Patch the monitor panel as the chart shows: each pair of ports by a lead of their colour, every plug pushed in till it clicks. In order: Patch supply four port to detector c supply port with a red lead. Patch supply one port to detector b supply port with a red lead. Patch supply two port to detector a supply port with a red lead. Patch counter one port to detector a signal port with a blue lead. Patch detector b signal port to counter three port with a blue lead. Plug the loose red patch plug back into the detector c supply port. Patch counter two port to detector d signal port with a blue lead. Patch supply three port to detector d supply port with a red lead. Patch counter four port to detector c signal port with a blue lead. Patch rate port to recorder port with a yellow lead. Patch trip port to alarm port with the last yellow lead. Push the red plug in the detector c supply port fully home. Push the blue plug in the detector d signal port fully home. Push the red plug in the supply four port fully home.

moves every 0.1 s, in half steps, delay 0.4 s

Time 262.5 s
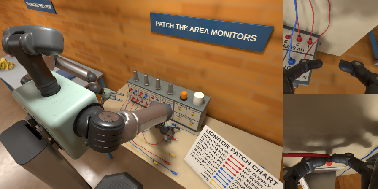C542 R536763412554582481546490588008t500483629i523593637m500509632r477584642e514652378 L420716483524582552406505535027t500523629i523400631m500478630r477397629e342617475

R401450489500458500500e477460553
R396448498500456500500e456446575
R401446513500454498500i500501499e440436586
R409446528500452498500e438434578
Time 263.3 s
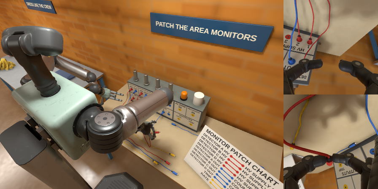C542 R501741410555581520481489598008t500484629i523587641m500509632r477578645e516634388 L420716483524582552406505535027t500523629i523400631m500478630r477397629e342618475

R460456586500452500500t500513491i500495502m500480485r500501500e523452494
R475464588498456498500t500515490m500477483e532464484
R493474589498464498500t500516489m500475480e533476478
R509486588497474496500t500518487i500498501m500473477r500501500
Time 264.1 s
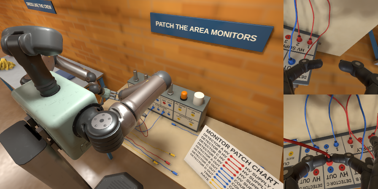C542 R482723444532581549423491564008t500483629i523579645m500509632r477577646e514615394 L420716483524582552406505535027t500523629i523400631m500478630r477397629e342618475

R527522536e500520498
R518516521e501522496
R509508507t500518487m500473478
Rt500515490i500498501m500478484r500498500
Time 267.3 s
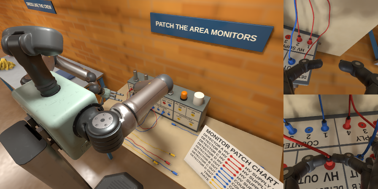C542 R497727473529580552416495554008t500483630i523577645m500509632r477578645e516619392 L420716483524582552406505535027t500523629i523400631m500478630r477397629e342618475

R502500498t500512493i500501500m500482487
R502504498t500514491m500480484
R502506498t500513492i500499500m500481485r500499500
R499508496t500510495i500496501m500485490r500497501
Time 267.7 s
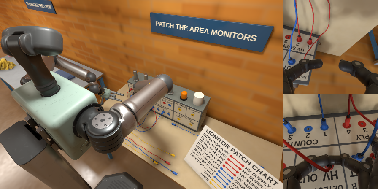C542 R497726473529580552416495554000t500489627i523577645m500501628r477578645e516619392 L420716483524582552406505535027t500523629i523400631m500478630r477397629e342618475

R499508496t500507497m500488493r500497501
R499508496i500499500r500499500e501518496
R499506496i500501500r500501500e503522493
R501504496i500502500r500502499e501516496
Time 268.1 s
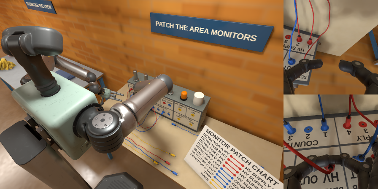C542 R497727474529580552416495555000t500490627i523578645m500501628r477578645e516619392 L420716483524582552406505535027t500523629i523400631m500478630r477397629e342618475

hold
Ri500501500
hold
hold
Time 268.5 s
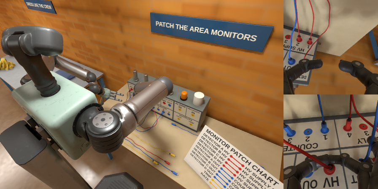C542 R497729473529580552416495555000t500489628i523575646m500501629r477575646e516622391 L420716483524582552406505535027t500523629i523400631m500478630r477397629e342618475

R502500498
R502502500
R504502499
R504500499
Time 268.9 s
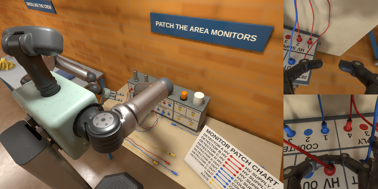C542 R497730473529580552416495554000t500489628i523577645m500501629r477577645e516623391 L420716483524582552406505535027t500523629i523400631m500478630r477397629e342618475

R504498501
hold
R502498500
hold
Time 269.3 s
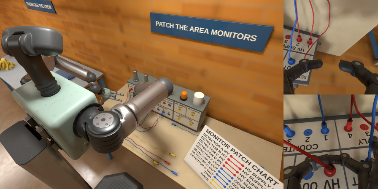C542 R497730474529580552416495554000t500489628i523578645m500501629r477577645e516623391 L420716483524582552406505535027t500523629i523400631m500478630r477397629e342618475

hold
hold
R499490496
R499482494
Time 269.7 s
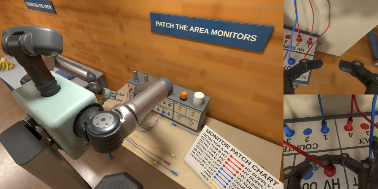C542 R498730474529580552416495554000t500489628i523578645m500501629r477577645e516623391 L420716483524582552406505535027t500523629i523400631m500478630r477397629e342618475

R499476494
R497476494
R496476490
R491478485
R488482480
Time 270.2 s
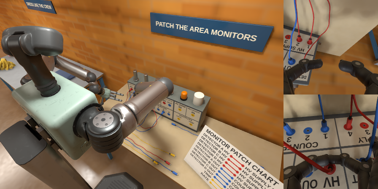C542 R498729474529580552416495554000t500489628i523578645m500501629r477577645e517622391 L420716483524582552406505535027t500523629i523400631m500478630r477397629e342618475

R486486476
R485490472
R485490470e504490499
R484492466t500510494m500485490r500501500
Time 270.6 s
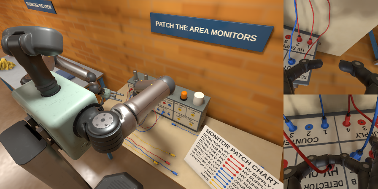C542 R497724473529580552416495554000t500489628i523577645m500501629r477577645e518619390 L420716483524582552406505535027t500523629i523400631m500478630r477397629e342618475

R483492462t500508495m500488492
R485494458t500510494m500485490
R487494458t500509495i500499500m500486491r500499500
R487496460t500510495m500485490
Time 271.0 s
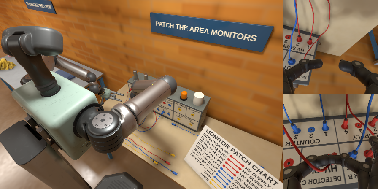C542 R493722467529580553416494554000t500489628i523577645m500501629r477577645e520618389 L420716483524582552406505535027t500523629i523400631m500478630r477397629e341618475

R488498466t500512493i500500499m500482487
R492498479t500513491i500501500m500480484
Rt500515490m500477482r500501500
Rm500478482
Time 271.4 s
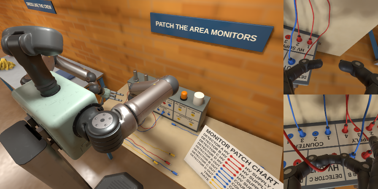C542 R490720459529580553416494554000t500489628i523577646m500501629r477578645e522618387 L420716483524582552406505535027t500523629i523400631m500478630r477397629e342618475

R502498498t500511493i500498501m500482487r500499501
Rt500508495m500486491r500498501
Rt500508496i500499500m500487492
Rt500509495m500486490r500500499
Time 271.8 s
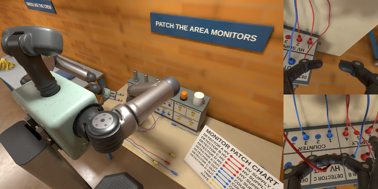C542 R488720455529580553416494554000t500490628i523578645m500501629r477577645e523618386 L420716483524582552406505535027t500523629i523400631m500478630r477397629e342618475

R501496496t500511493i500501499m500483487r500501499
Rt500513491m500480484
Rt500515490m500478482
Rt500516488i500501500m500476479
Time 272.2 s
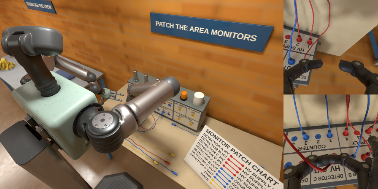C542 R488720455529580552416495554000t500490628i523576646m500501630r477576646e523618386 L420716483524582552406505535027t500523629i523400631m500478630r477397629e342618475

Rt500516489m500477480
R504502489500506500500t500512492i500495502m500481485r500495502e495500505
R512506478500514500500t500509495m500486491
R520510466500522502500t500508495i500497501m500487491r500498501
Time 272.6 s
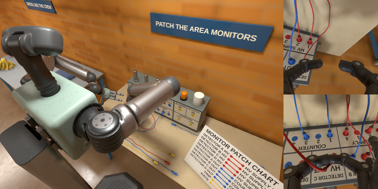C542 R489720455529580552416495554000t500490628i523577645m500501630r477577645e523618386 L420716483524582552406505535027t500523629i523400631m500478630r477397629e342618475

R527514457501530504500i500502499r500502500
R530516452500536502500t500510493i500503499m500484488r500503499
R532518448500536502500t500512492i500503499m500481486r500502499e495528497
R530518450500536502500t500514491i500502499m500479483r500502499
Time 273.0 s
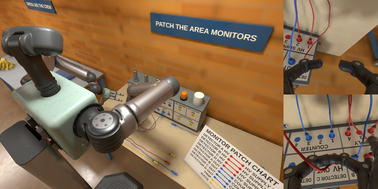C542 R490721453531580551419495558000t500490628i523574646m500501630r477574646e522618387 L420716483524582552406505535027t500523629i523400631m500478630r477397629e342618475

R532520450500536502500t500516489m500477480e496522499
R532522452500536502500t500517488m500475478e489508508
R536524453500536502500t500518487i500501500m500474476e488500510
R537528455502536502500e490498510
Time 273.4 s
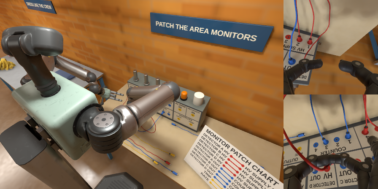C542 R496724444541581543436492576000t500490629i523576646m500501630r477576646e523625385 L420716483524582552406505535027t500523629i523400631m500478630r477397629e342618475

R539534457502536502500t500517487m500473476e494508503
R539534459500536502500t500516489m500475479
R541536458500536500500t500515489i500499500m500476480r500499500
R541538458502534500500t500512492i500497501m500480485r500497501
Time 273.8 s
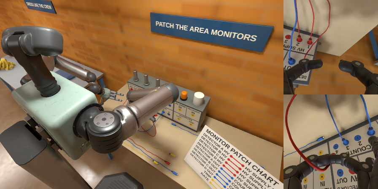C542 R504729433549581531458491590000t500491628i523577645m500501630r477577645e522627385 L420716483524582552406505535027t500523629i523400631m500478630r477397629e341618475

R541540458502534500500t500511493m500482487r500498501
R540538461502534500500t500508495m500486491
R538538463502532500500i500501500r500501500
R535538468502530500500t500510493m500483488
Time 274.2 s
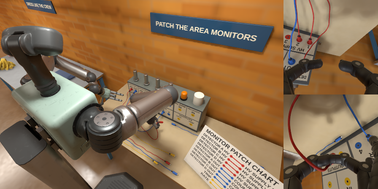C542 R512737424555582517484490598000t500491628i523577645m500501630r477577645e521631384 L420716483524582552406505535027t500523629i523400631m500478630r477397629e342618475

R532540474502528500500t500512492i500502499m500481485r500502499
R527540483502524502500t500514490m500478482
R523538490500518502500t500512492m500481485r500501500
R517536495500514500500t500514491m500479483
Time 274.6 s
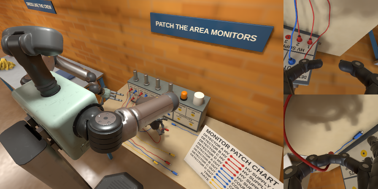C542 R521746416558581504509488599000t500490629i523575646m500501631r477576646e522638380 L420716483524582552406505535027t500523629i523400631m500478630r477397629e341618475

R511534496500512500500t500516489m500476480
R508530497500510500500t500517487m500474477
R502526500t500518487m500473476
R498520500502502500500
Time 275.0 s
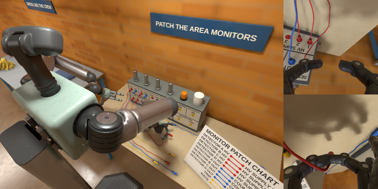C542 R528755412558581494527488595000t500490629i523577645m500501630r477578645e521644378 L420716483524582552406505535027t500523629i523400631m500478630r477397629e341618475

R498520498r500500499
R496518499
R498516498500502500500t500515490i500499501m500477481r500499500
R498512498t500511492i500497501m500481486r500498501
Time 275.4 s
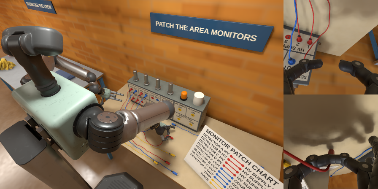C542 R529762412557581490534488593000t500491629i523577645m500501630r477578646e517649379 L420716483524582552406505535027t500523629i523400631m500478630r477397629e341618475

Rt500513491i500497501m500479484r500499501
Rt500514490i500498501m500477482
R500506498t500516488m500475478r500501500
Rt500518487m500473476
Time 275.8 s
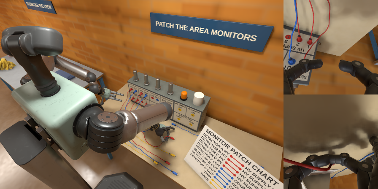C542 R529765413558581490535487593000t500491629i523579645m500501630r477577645e514651379 L420716483524582552406505535027t500523629i523400631m500478630r477397629e341618475

R500506498t500516488i500500501m500476478r500503499
R500508498t500506495i500508496m500490490r500511494
R500510498t500493499i500512493m500511498r500519489
R500508498t500487502i500516489m500520501r500517489
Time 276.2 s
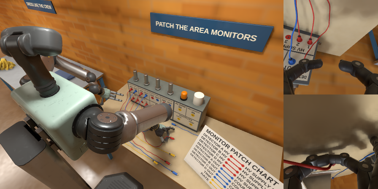C542 R529766412558581491535485592000t500490629i523579644m500501630r477576646e515652379 L420716483524582552406505535027t500523629i523400631m500478630r477397629e342618475

R500506498m500518502r500513491
Rt500491502i500510492
Rt500493502i500508493r500505496
Rt500493502i500505496r500504496
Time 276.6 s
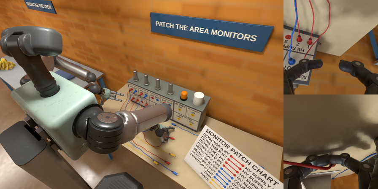C542 R529767413558581491535486592000t500490628i523588640m500503629r477587641e514652379 L420716483524582552406505535027t500523629i523400631m500478630r477397629e342618475

Rt500493502i500502499r500504496
hold
Rt500494502
hold
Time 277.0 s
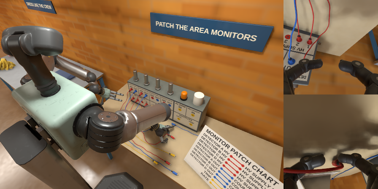C542 R529768413557581489535487593022t500481628i523601630m500520631r477599633e513653379 L420716483524582552406505535027t500523629i523400631m500478630r477397629e341618475

Rt500495502
R499502496
R502500500
R507500505
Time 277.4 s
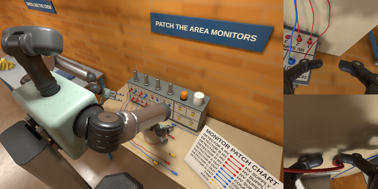C542 R529768413557581489535488593026t500477628i523603629m500521631r477599633e513653379 L420716483524582552406505535027t500523629i523400631m500478630r477397629e342618475

R510500508t500497503
R510500510
R510500510t500500502
R510502508t500502501
hold
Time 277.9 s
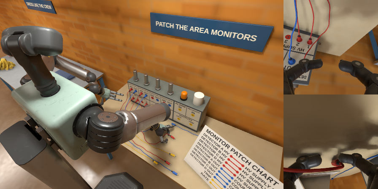C542 R529767414557581489535488593029t500475628i523603629m500521631r477599633e513653380 L420716483524582552406505535027t500523629i523400631m500478630r477397629e342618475

Rt500503501
Rt500504501
Rt500504500
R504502501t500504500
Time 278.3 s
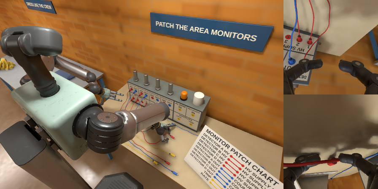C542 R531767416557581488535489593030t500473630i523603629m500521631r477599633e512652381 L420716483524582552406505535027t500523629i523400631m500478630r477397629e342618475

R509502505
R513502504t500503500
R514502502t500503500
R514504498t500502500
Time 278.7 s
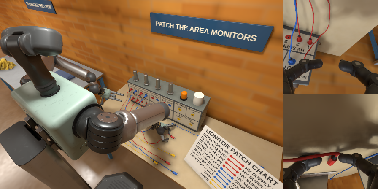C542 R531767416557581489535489593028t500476630i523603629m500521631r477599633e512652381 L420716483524582552406505535027t500523629i523400631m500478630r477397629e342618475

Rt500501500
hold
Rt500499501
Rt500498501
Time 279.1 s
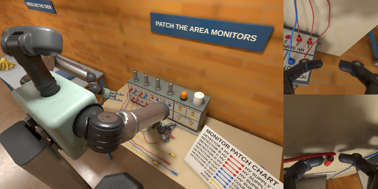C542 R533767417557581489535488593025t500479629i523603629m500521631r477599633e512652381 L420716483524582552406505535027t500523629i523400631m500478630r477397629e342618475

Rt500501501m500497500
R505500495t500503501m500495500
Rm500495500
Rt500503501m500495500
Rt500503501m500495500
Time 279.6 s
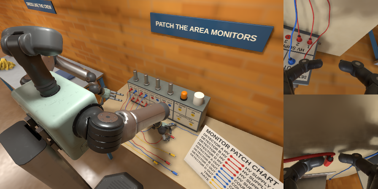C542 R533768417557581489535488593024t500479628i523603629m500521631r477599633e512653381 L420716483524582552406505535027t500523629i523400631m500478630r477397629e342618475

Rm500495500
Rt500503500m500495500
Rt500503500m500495500
Rt500504500m500495500
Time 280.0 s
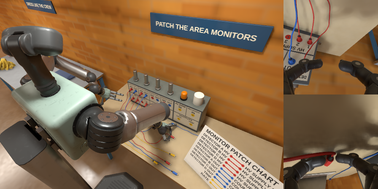C542 R534768417557581489535488593015t500483629i523603629m500515631r477599633e512652380 L420716483524582552406505535027t500523629i523400631m500478630r477397629e342618475

Rt500500499m500498499
Rt500502498i500498501m500496496r500502498
Rt500503497i500495504m500494495r500499501
R502500498t500504498i500494505m500494496r500496503
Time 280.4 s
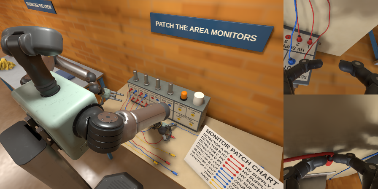C542 R534768417557581489535488593008t500485629i523603629m500511631r477599633e512652380 L420716483524582552406505535027t500523629i523400631m500478630r477397629e342618475

Rt500505498i500494505m500493497r500494504
Ri500494505r500494504
Ri500494505r500493504
Rt500506498i500493505r500493504
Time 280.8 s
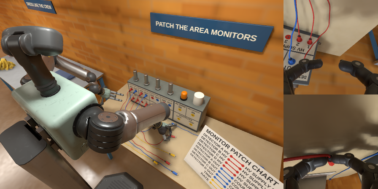C542 R534768417557581489535488593006t500485628i523600632m500508629r477597634e512652380 L420716483524582552406505535027t500523629i523400631m500478630r477397629e342618475

Rt500510495m500487493r500493504
Rt500515490i500496503m500478485r500494503
Rt500518487i500494504m500474479r500495503
Rt500518488r500495502
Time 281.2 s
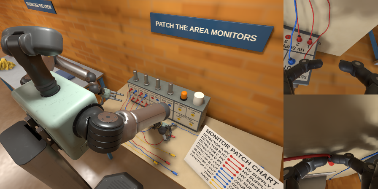C542 R534768417557581489535488593006t500485629i523596635m500508630r477589639e512652380 L420716483524582552406505535027t500523629i523400631m500478630r477397629e341618475

R501498496r500496502
R499490494t500519486i500493504m500475480r500497502
R495478493498494500500t500517489i500493504m500478483r500498501
R486466490500486500500i500493504e524472498
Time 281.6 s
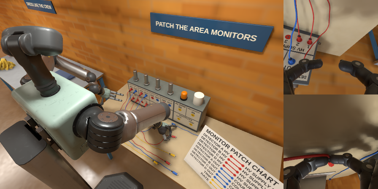C542 R534768417557581490535487593001t500487629i523594636m500505629r477582643e512652380 L420716483524582552406505535027t500523629i523400631m500478630r477397629e341618475

R477458486500474500500i500493504m500477482
R466450482500464500500t500517488i500493504m500476481
R453446476498460500500i500494503
R462464482498474500500t500516488
